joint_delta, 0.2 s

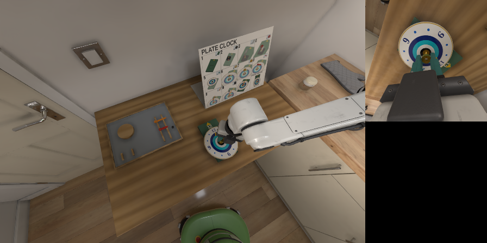R joints 59 90 -136 140 52 -63 -62, 635 -22 77, 0 0 -100, 46 89 0, 23. Torso joints 597. Base. Head -10 64. Camera 503 184 597, 43 -8 -90, -17 -98 0

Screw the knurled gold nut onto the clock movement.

R498488491489489502499494 B500500500
